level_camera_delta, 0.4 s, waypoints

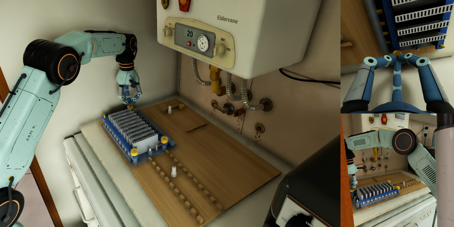R -171 492 886, 0 100 -4, -99 1 11, 4, tips 0 -12 145, 9 5 144, -7 4 143. Base. Camera 580, 1 53 85, 100 -1 0

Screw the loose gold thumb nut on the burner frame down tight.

R500503500500416503496t500503501i497499501m501499501 B500500500
